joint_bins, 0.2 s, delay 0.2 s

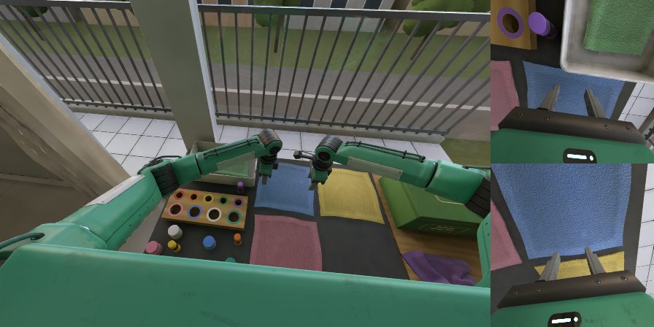R joints 68 45 -93 98 71 -74 -30, 561 -238 66, 0 0 -100, 100 -8 0, 50. L joints 54 8 -73 79 54 -93 -30, 573 -41 64, -1 -1 -100, 100 -8 -1, 50. Torso joints 640. Base. Head 5 52. Camera 131 5 721, 61 5 -79, 9 -100 0

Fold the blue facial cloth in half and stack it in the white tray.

127 127 128 126 127 129 127 117 127 127 128 126 127 130 127 116 128 128 128 128 128 128
